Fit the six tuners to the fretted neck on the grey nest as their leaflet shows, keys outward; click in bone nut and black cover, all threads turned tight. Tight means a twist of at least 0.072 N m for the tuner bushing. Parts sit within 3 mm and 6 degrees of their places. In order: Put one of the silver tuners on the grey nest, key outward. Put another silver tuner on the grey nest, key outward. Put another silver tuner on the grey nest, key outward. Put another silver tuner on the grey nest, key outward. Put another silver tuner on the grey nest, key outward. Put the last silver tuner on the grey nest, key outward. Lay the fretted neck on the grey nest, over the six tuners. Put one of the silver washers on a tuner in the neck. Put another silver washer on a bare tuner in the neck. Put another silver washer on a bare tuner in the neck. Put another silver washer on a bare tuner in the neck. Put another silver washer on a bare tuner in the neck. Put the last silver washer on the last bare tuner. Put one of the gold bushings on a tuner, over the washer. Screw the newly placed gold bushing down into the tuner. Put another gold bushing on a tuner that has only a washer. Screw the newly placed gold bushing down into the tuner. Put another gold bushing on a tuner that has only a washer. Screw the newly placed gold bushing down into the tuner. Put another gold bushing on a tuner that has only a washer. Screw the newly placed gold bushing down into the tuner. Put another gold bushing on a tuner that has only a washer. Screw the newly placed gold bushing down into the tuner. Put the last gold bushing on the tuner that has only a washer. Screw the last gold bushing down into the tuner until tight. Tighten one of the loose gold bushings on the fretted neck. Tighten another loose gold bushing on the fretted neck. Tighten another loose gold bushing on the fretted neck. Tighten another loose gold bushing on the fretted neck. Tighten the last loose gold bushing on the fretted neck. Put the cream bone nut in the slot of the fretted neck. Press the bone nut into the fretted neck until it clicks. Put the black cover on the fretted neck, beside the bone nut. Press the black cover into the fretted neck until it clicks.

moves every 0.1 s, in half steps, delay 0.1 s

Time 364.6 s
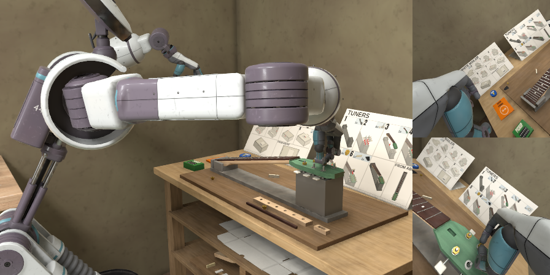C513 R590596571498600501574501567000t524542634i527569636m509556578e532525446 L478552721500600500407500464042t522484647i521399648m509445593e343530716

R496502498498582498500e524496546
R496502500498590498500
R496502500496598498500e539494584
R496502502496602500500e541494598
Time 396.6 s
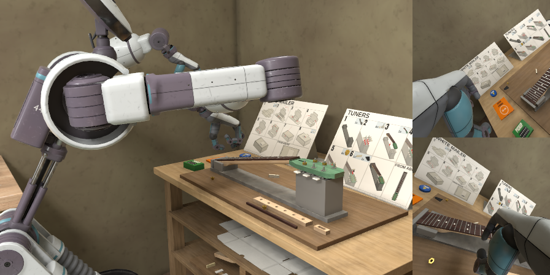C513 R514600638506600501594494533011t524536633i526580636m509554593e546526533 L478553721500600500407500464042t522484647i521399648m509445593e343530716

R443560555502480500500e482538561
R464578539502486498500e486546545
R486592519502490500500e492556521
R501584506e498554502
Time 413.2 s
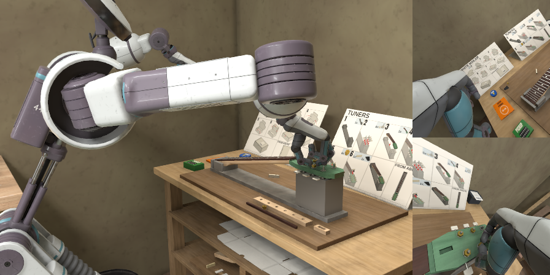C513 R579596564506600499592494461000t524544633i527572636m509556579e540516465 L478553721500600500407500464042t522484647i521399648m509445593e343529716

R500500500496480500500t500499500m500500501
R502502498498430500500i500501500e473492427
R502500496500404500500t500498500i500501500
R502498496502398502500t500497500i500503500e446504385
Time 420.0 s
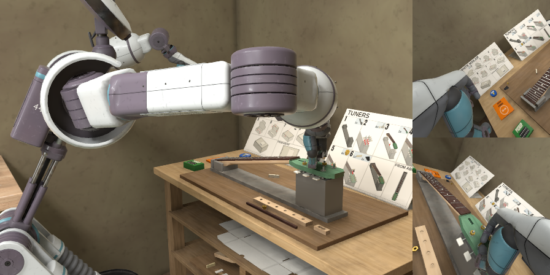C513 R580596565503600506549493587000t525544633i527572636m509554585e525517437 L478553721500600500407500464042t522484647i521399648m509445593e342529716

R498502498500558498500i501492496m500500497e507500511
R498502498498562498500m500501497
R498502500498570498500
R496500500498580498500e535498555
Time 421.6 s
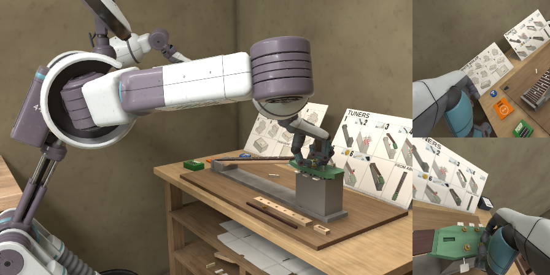C513 R579597565507600499600493504002t525542633i527574636m509555580e535515454 L478552721500600500407500464042t522484647i521399648m509445593e342529716

R504500500504414502500e456498430
R502498500504426502500m500500506e468488455
R502498500504436502500m500500507
R504498500504442502500m500500507e486488483
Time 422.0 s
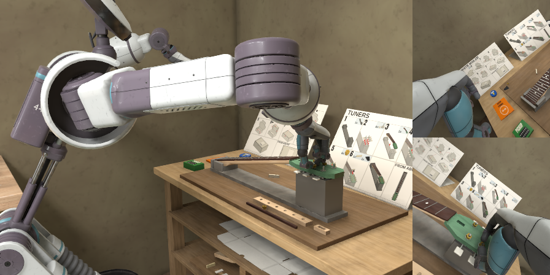C513 R580597565506600502579494561004t525541633i526576636m509555582e526514440 L478552721500600500407500464042t522484647i521399648m509445593e342529716

R504498500504446500500t499500500m500500506
R504498500504450500500m499500505
R504498502504452502500i500499499m499500504e502524496
R504500504502450502500t500504500i501495499e510554499
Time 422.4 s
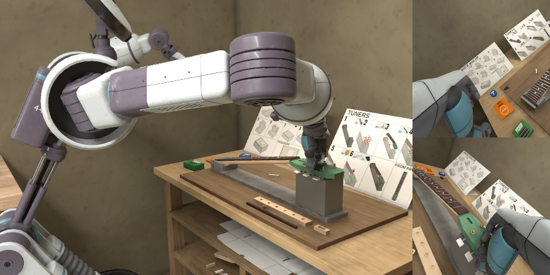C513 R580597565504600505548493587004t524541633i526576636m509554591e525513438 L478552721500600500407500464042t522484647i521399648m509445593e343529716

R502502502502446502500t500505500i501495500m500500501e512568503
R502502502502444502500i500495500
R502500502502458502500t500499500i500499500
Rt500500499i501497498m500500499
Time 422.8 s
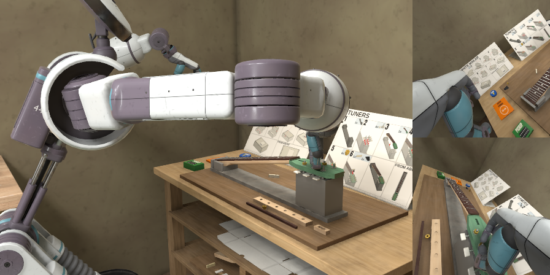C513 R580597565502600507512493599000t524544633i527572636m508554593e527524439 L478553721500600500407500464042t522484647i521399648m509445593e343530716

R500502502500508502500t500502499i501497498m500500497
R498500498500532500500m500500496
R498500496500548500500t500504499i500497499m500500496e484468480
R498500498500554500500i500496498m500500496
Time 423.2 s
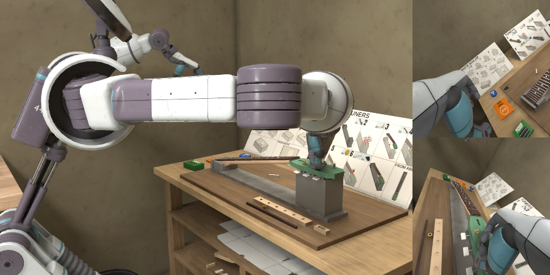C513 R580597566501600507514493599000t524543633i527571635m508554590e527524438 L478553721500600500407500464042t522484647i521399648m509445593e343530716

R498502498500554498500t501504498i501495497m500500496
R498502498500552498500t501505498i501494497m500500496e492464497
R498500498500550498500i501493497m500500496
R498500498498554500500t500506498m500500497
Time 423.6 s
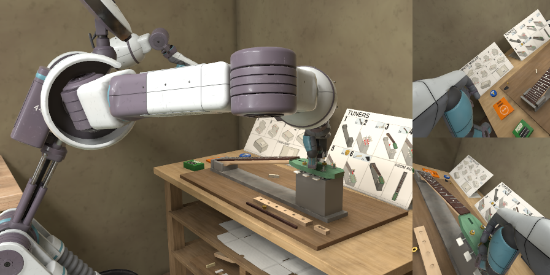C513 R580597565503600506551493586000t524544633i527572635m508554584e525517437 L478553721500600500407500464042t522484647i521399648m509445593e343529716

R496502498498560500500m500501497
R496502500500562498500
R496502500500570496500e523498534
R496502500498582498500t501506497i502492496m500500498
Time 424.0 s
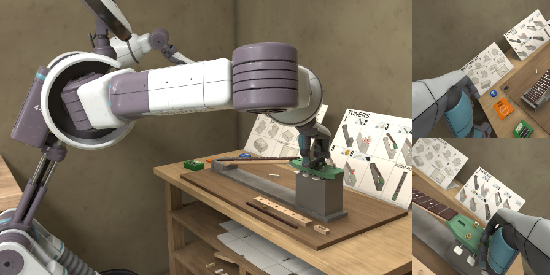C513 R580597565505600504581494558000t524544633i527572636m508555580e526517439 L478553721500600500407500464042t522484647i521399648m509445593e343529716

R496502500498592498500e547492581
R496502502496598498500
R496502502496600498500e555490620
R496502504496602498500i501493496
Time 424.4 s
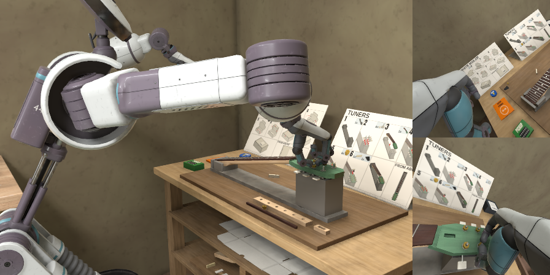C513 R579597564507600501600493497000t525544633i528572636m508555579e535516453 L478552721500600500407500464042t522484647i521399648m509445593e343529716

R498500504496576500500t500503499i500497498e536496594
R498500502496536500500t499500500i500501500
R500500500496510500500t500499500
Ri500501500
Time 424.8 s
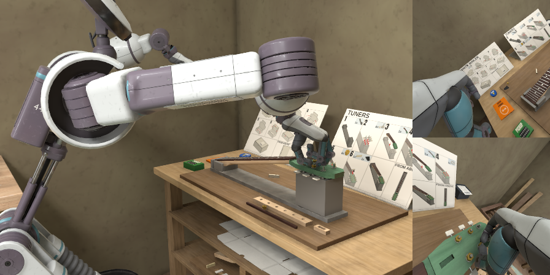C513 R579597565506600497585493448000t524544633i527572636m508555579e542515470 L478553721500600500407500464042t522484647i521399648m509445593e343529716

Rt501498500i500501500
Rt500497500i499503500m500500502
Rt500498500m500499507
Rm500498509
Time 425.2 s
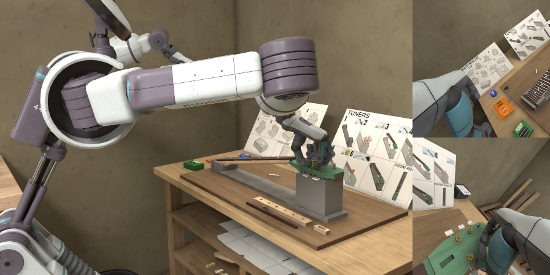C513 R579597564506600496585493447002t525542633i527574636m508555579e542515471 L478552721500600500407500464042t522484647i521399648m509445593e342529716

R500500500500488500500m500499509
R502500498500450500500m500500507
R502500496500414500500e463500404
R503500494502400500500
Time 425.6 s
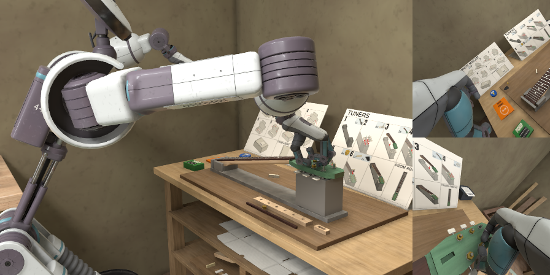C513 R579597565506600496592493461003t525541633i527575636m508554590e540515467 L478553721500600500407500464042t522484647i521399648m509445593e342529716

R502498496504398502500m500501501e444508386
R502500498504404502500
R502498502504410500500e453504421 Le500500500
R504500502504422500500e465490449
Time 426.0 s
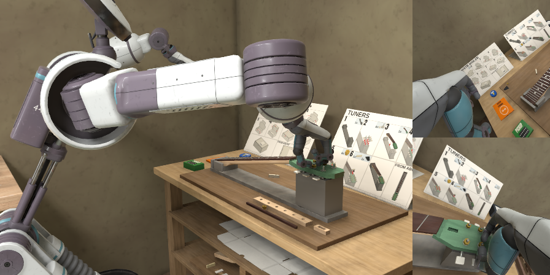C513 R579597564506600500595494531004t525541633i527576636m508554592e530516446 L478552720500600500407500464042t522484647i521399648m509445593e342529716

R504498500504432502500
R504498500504436502500e482490476
R504498500504442502500
R504498500504448502500
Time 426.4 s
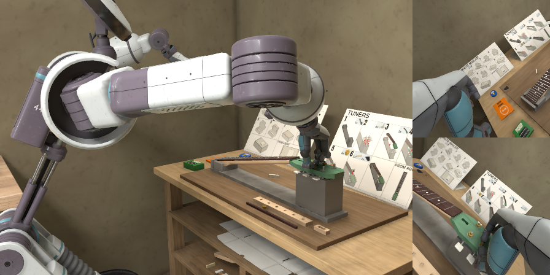C513 R580597565505600503566494575004t525541633i527576636m508555593e525514438 L478552721500600500407500464042t522484647i521399648m509445593e342529716

R502500502504452502500
R502500504502452502500t499502500i500497499e506544497
R502500504502448502500t500505500i501494499e510568503
R502502502502446502500i501495500
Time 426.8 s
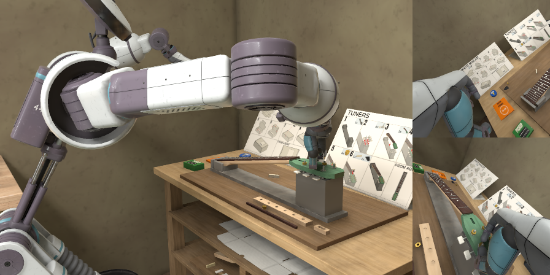C513 R580597565503600506534493594003t524542633i527575636m508555593e525517438 L478552721500600500407500464042t522484647i521399648m509445593e343529716

R502500502502452502500t500499500i500495500
R502502502502472502500t500500499i500498498
R500502502502498502500t500503498i501496497m500500497
R498502498500526502500t500507497i501495496m500499496
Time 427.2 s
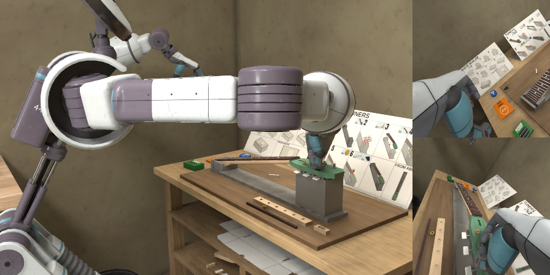C513 R580597566501600507504493600000t524543633i527571636m508555593e528526440 L478553721500600500407500464042t522484647i521399648m509445593e343529716

R498500498498546500500i501495497m500500496
R498500498498554500500i501494497m500500496e487464485
R498500498500554498500m500500496
R498500498500552498500m500500496e492464497
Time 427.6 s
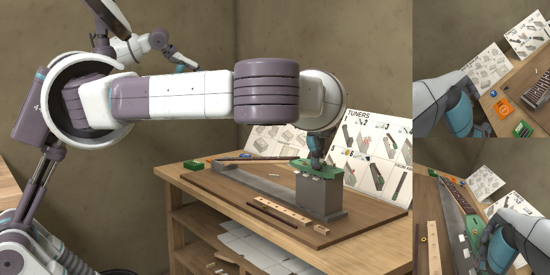C513 R580597565501600506531494595000t524544633i527572635m509555588e526521437 L478552721500600500407500464042t522484647i521399648m509445593e343529716

R498500498500550498500m500500496
R498500498500552498500e500488502
R496502498500558498500i501493497m500500496
R498502500500562498500e512500517
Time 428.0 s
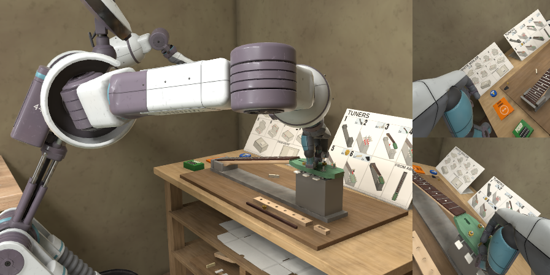C513 R580597565504600505563493577000t524544633i527572635m509554583e525516437 L478553721500600500407500464042t522484647i521399648m509445593e342529716

R498500500500568498500
R496500500498578498500m500501498
R496502500498588498500e544492572
R496502502498596498500
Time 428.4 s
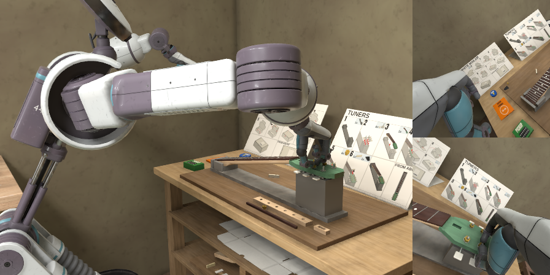C513 R580597565506600503593493537000t524544633i527572636m509555579e529517443 L478552721500600500407500464042t522484647i521399648m509445593e343529716

R496502502496600498500e556488618
R496502502496604500500e555494626
R498500504496586500500t500503499i501496498
R498500504494548499500t500501500i500499500
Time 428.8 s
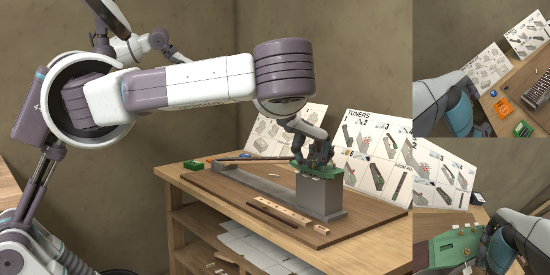C513 R579597564507600499594494466000t524544633i527571636m509556578e539515463 L478552721500600500407500464042t522484647i521399648m509445593e343529716

R500500500496498500500t500499500i500501500e503494510
R502502498498444500500e479488446
R502500498500410500500t500498500i500502500
R500500496500398500500t500498500e450508387
